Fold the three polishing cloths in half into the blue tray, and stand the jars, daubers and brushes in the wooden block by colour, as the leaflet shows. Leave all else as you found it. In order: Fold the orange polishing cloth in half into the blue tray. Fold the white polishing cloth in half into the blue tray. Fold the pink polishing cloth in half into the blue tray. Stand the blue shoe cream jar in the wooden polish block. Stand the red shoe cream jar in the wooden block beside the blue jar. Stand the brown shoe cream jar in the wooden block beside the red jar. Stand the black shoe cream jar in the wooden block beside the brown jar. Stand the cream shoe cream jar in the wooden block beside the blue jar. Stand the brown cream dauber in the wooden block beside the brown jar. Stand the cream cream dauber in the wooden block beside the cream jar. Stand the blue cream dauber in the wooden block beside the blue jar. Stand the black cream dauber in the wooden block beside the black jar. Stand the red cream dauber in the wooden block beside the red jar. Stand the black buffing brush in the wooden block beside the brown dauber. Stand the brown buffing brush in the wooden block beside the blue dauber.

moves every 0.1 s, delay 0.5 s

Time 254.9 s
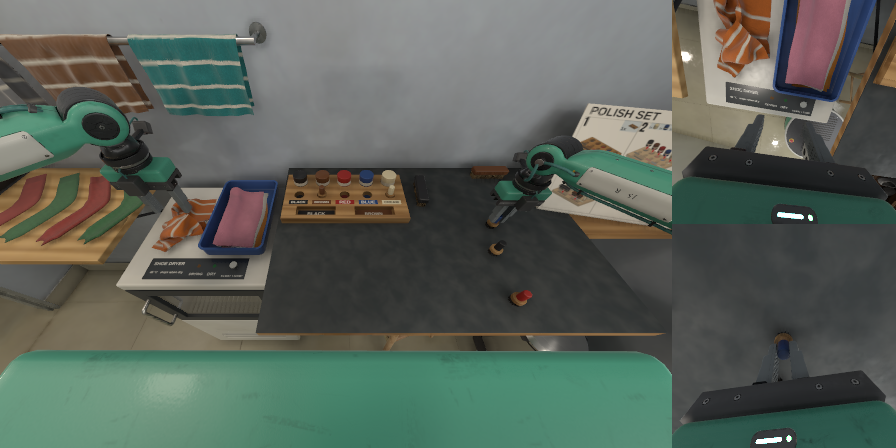C552 R615626355500600500600500499016e654559270 L404597339500600500600500500058e341544269 E500552

R485487501
R470490504
R457491507e488496529
R451493507
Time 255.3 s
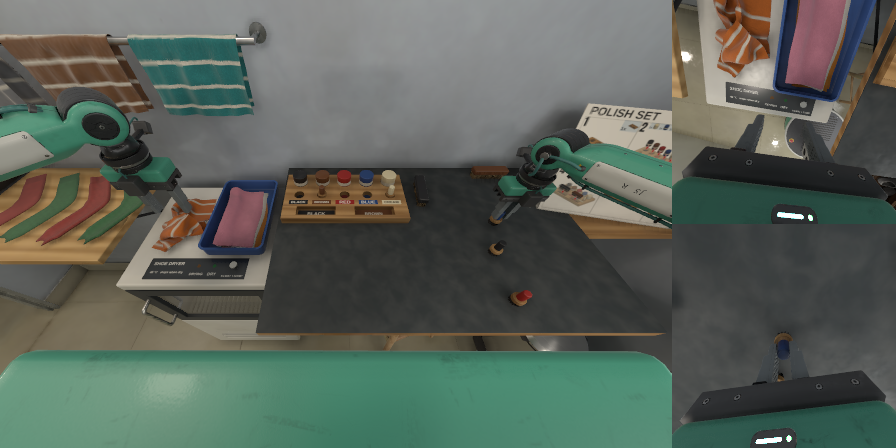C552 R615621354500600500600500499016e654558270 L404597339500600500600500500058e341544269 E500552

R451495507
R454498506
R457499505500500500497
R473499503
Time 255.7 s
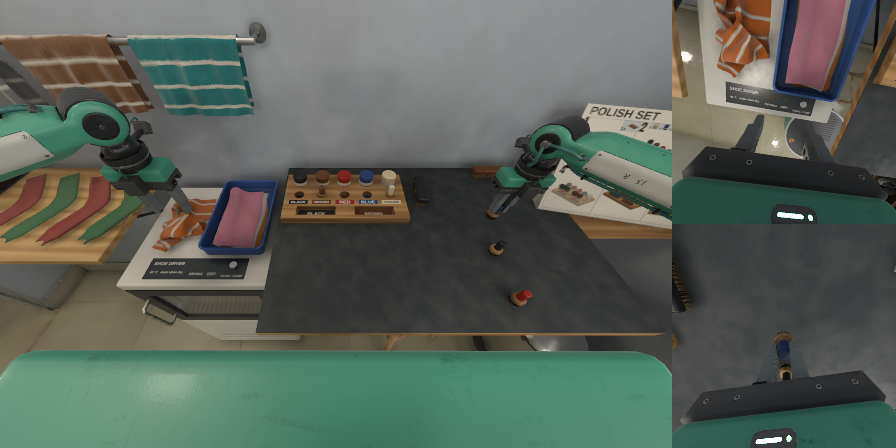C552 R610616355500600500600500499016e653557274 L404597339500600500600500500058e341544269 E500552

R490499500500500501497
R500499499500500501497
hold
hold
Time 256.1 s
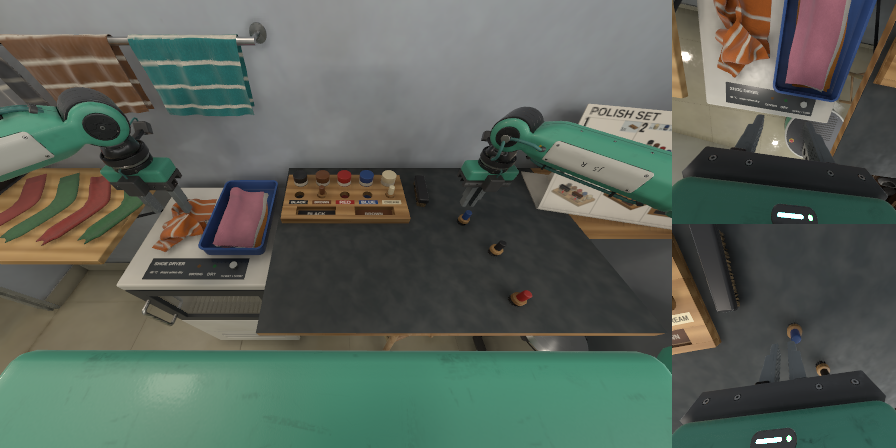C552 R589614359500600500600500499012e647556287 L404598339500600500600500500058e341544269 E500552

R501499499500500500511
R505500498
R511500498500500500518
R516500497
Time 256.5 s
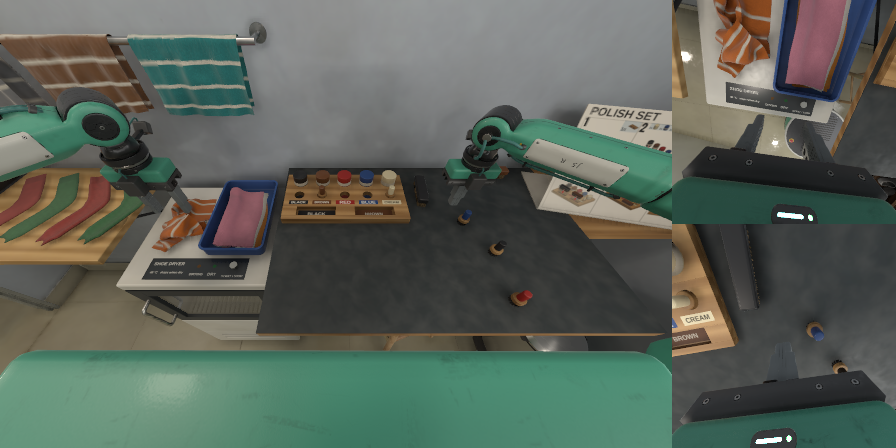C552 R580614360500600500600500499000e644557292 L404598339500600500600500500058e341544268 E500552

R518500497500500500509
R518500497
R516501497
R515504497
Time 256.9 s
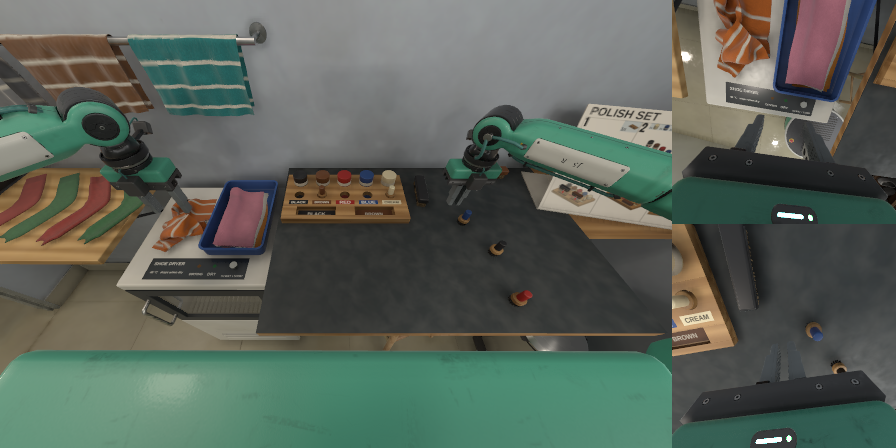C552 R580614360500600500600500499011e644557291 L404597339500600500600500500058e341544268 E500552

R514507497
R511509498
R508511498
R504512498
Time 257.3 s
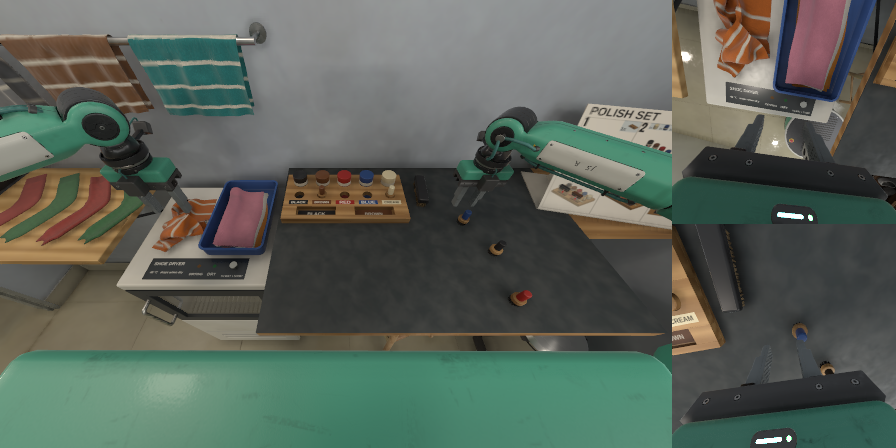C552 R587614359500600500600500499036e647557287 L404597339500600500600500500058e341544269 E500552

R501512499
R500512499
R500512499
R500509499
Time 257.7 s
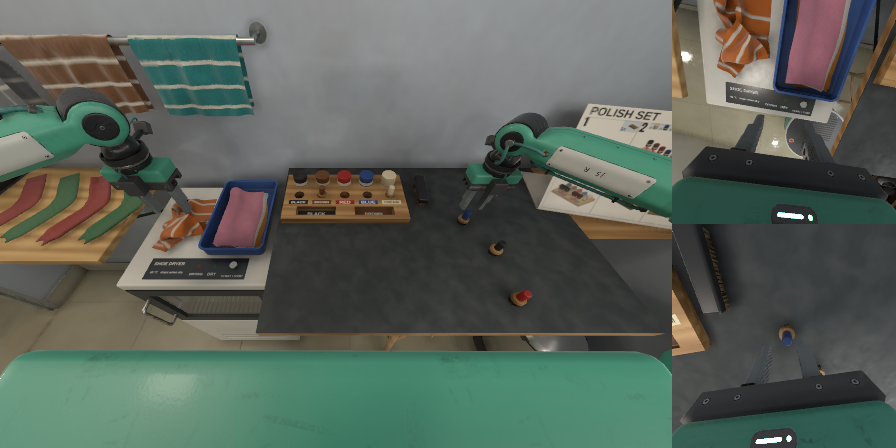C552 R594617358500600500600500499036e649558283 L404597339500600500600500500058e341544269 E500552

R500506499
R500503499
hold
hold
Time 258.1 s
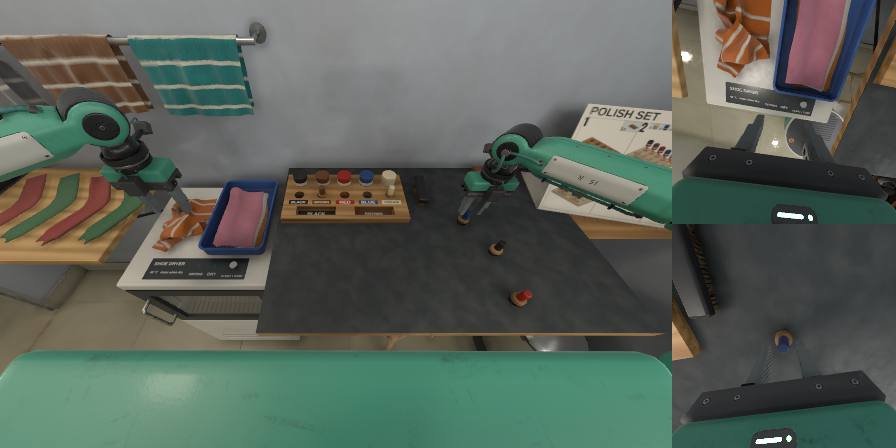C552 R595622358500600500600500499036e649560283 L404597339500600500600500500058e341544269 E500552

R500499499501499500492
hold
R500499499500500500492
hold
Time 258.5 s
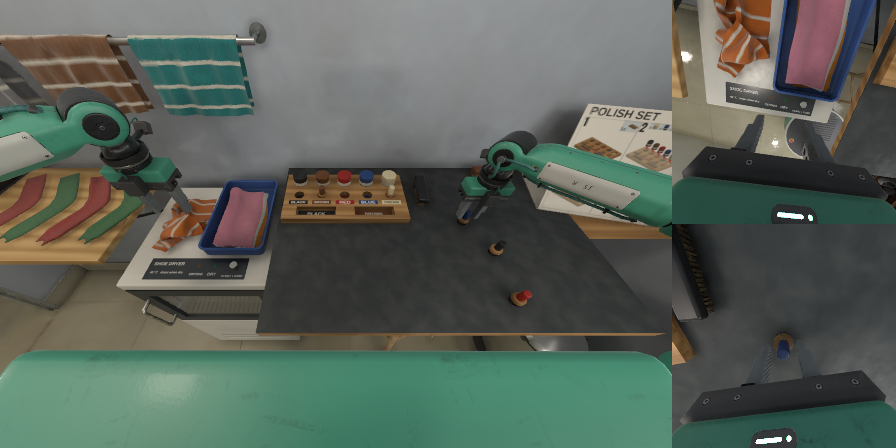C552 R595626358500600499600500499036e649561283 L404597339500600500600500500058e341544269 E500552

R500499499500500500492
hold
R500500499500500500493
hold
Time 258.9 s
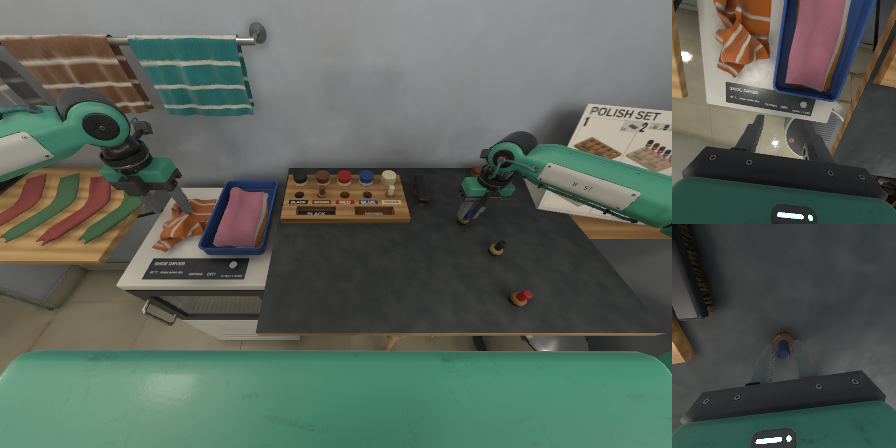C552 R595626358500600500600500500020e649561283 L404597339500600500600500500058e341544269 E500552

R500499499500500500493
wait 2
R498495499
R497490499
R496486500
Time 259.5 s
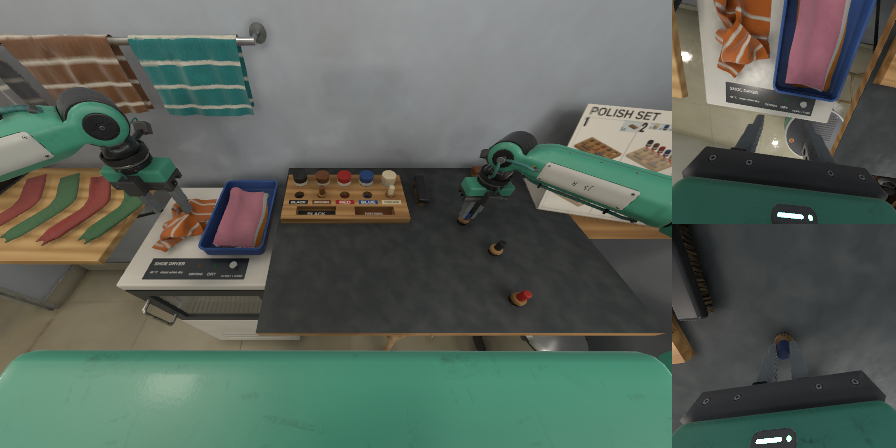C552 R595626358500600500600500500016e649561283 L404597339500600500600500500058e341544269 E500552

R494486500
R488488501
R482491501e493495513
R472492502
R463493503
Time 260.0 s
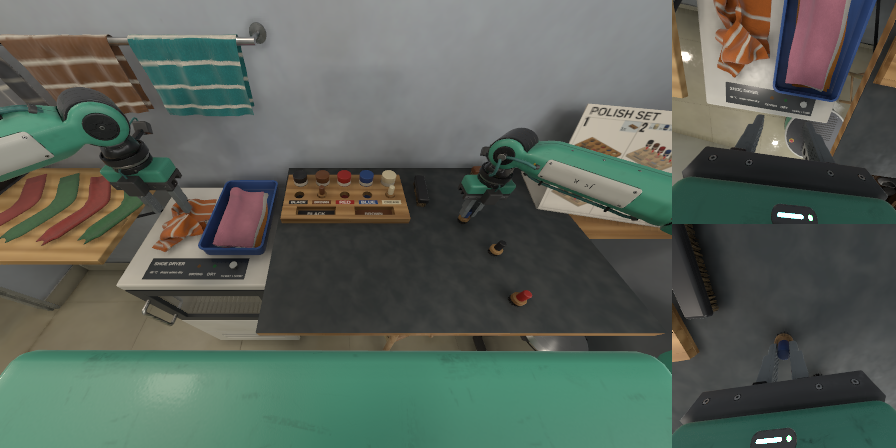C552 R594624358500600500600500500016e649560283 L404597339500600500600500500058e341544269 E500552

R459494504
R458495505
R460496505
R464498504
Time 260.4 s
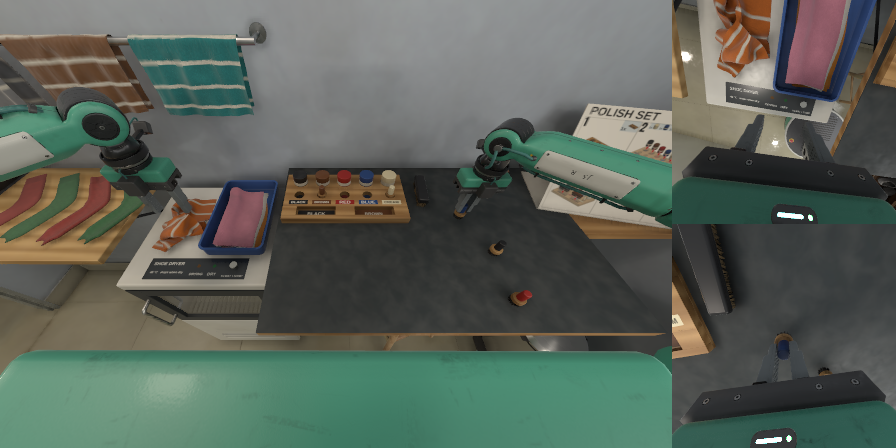C552 R589619359500600500600500500016e647559286 L404597339500600500600500500058e341544269 E500552

R465499505
R465498505e477497524
R465498506e475498524
R466499507e474501523
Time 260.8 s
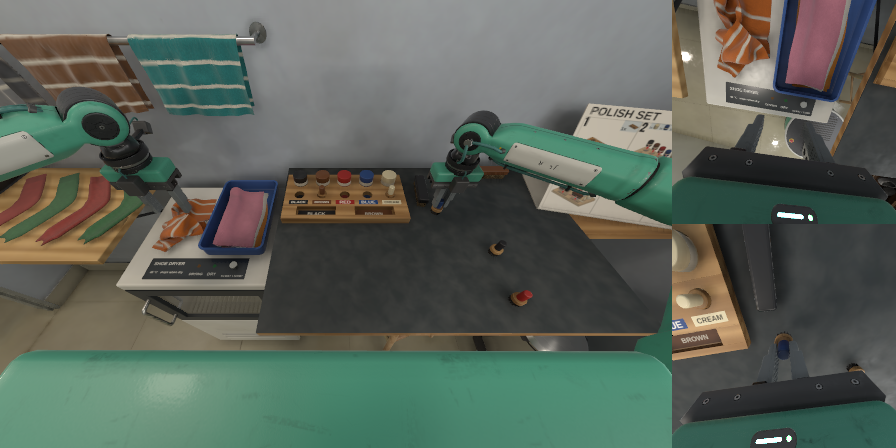C552 R570617361500600500600500500016e640558297 L404597339500600500600500500058e341544269 E500552

R465499508
R466499510
R465500513
R466500517
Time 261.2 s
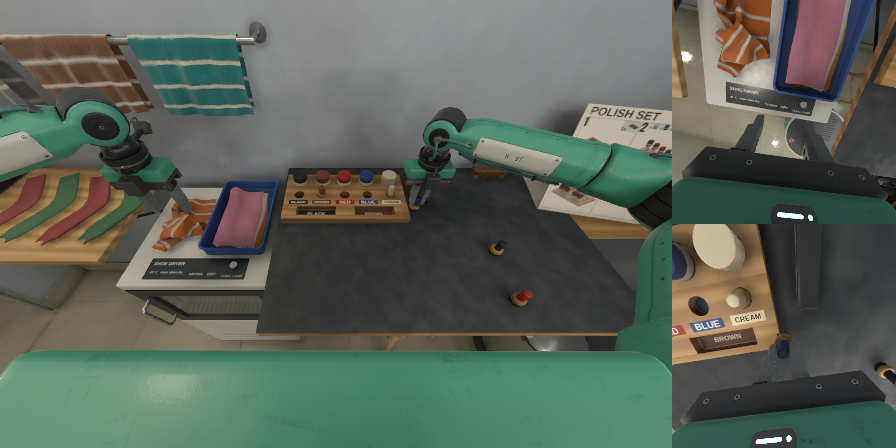C552 R554616364500600500600500500016e630558308 L404597339500600500600500500058e341544268 E500552

R471499518
R477499517
R485500517
R491501516
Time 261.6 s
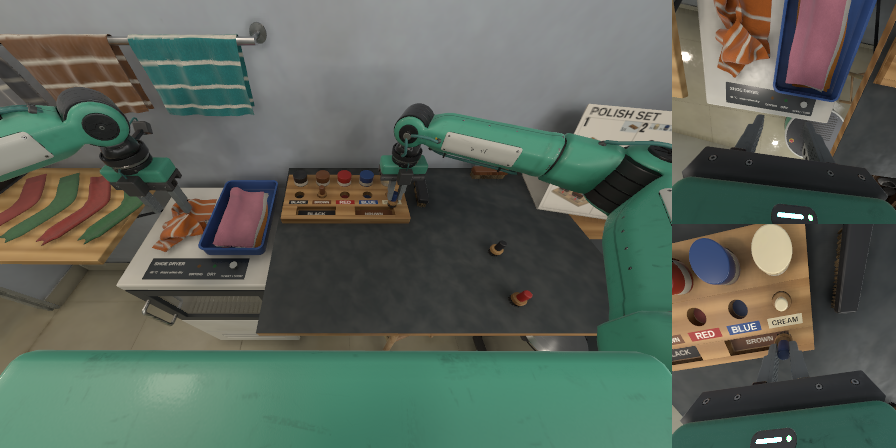C552 R541616367500600499600500500016e619559317 L404597339500600500600500500058e341544268 E500552

R494500514
R497500510
R499500505
hold
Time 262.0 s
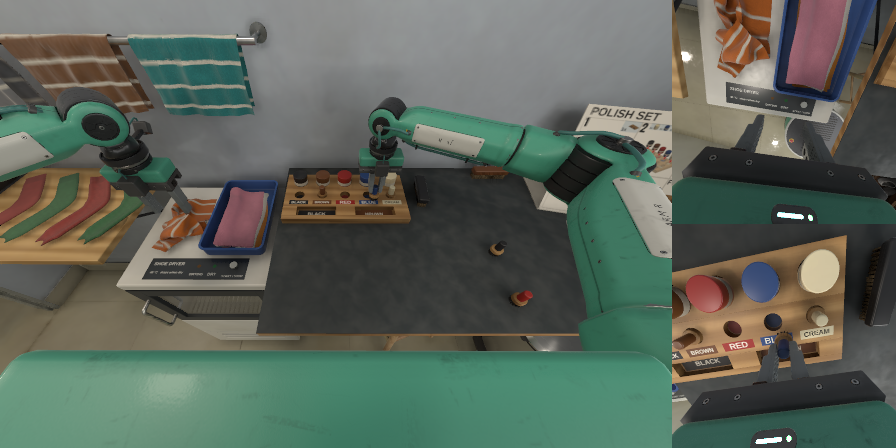C552 R527617376500600499600500500016e606559325 L404598338500600500600500500058e342544268 E500552

hold
hold
hold
R501501499
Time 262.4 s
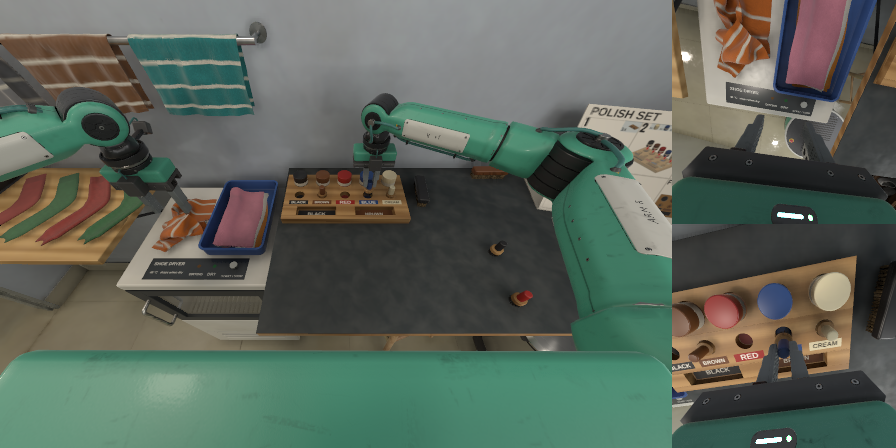C552 R524617382500600500600500500016e600560328 L404598338500600500600500500058e342544268 E500552

R501503499
R501504498
R501505498
R501506499
R501506499
R501506499
